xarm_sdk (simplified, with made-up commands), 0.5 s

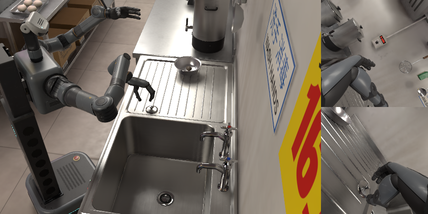R 461 -340 966, 1 -34 -94, 78 -59 22, 43, tips 17 17 124, 26 76 125, 6 77 125, -15 77 121. L 597 11 1270, -7 -98 17, -99 9 9, 96, tips 17 13 122, 29 -106 123, 6 -107 125, -18 -107 121. Camera -259 -1500 2089, 43 62 -66, 82 -58 0
right.set_servo_cartesian([461.2, -339.7, 965.9, 167.0, 14.8, 49.7])
right.set_gripper_position(382)
right.move_thumb(16.6, 16.8, 123.7)
right.move_index(26.2, 76.4, 124.8)
right.move_middle(5.6, 76.6, 124.5)
right.move_ring(-15.3, 76.9, 121.3)
left.set_servo_cartesian([596.5, 11.1, 1269.9, 27.6, -78.7, 57.9])
left.set_gripper_position(850)
left.move_thumb(16.9, 12.6, 122.0)
left.move_index(29.1, -105.9, 123.5)
left.move_middle(5.6, -106.9, 124.6)
left.move_ring(-18.0, -107.0, 121.0)

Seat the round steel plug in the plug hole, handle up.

right.set_servo_cartesian([476.1, -368.7, 936.6, 166.8, 14.9, 49.8])
right.set_gripper_position(334)
right.move_thumb(16.7, 19.2, 123.2)
right.move_index(26.0, 73.0, 124.7)
right.move_middle(5.6, 74.1, 124.5)
right.move_ring(-15.3, 74.0, 121.3)
left.set_servo_cartesian([596.6, 11.2, 1269.8, 27.6, -78.7, 57.9])
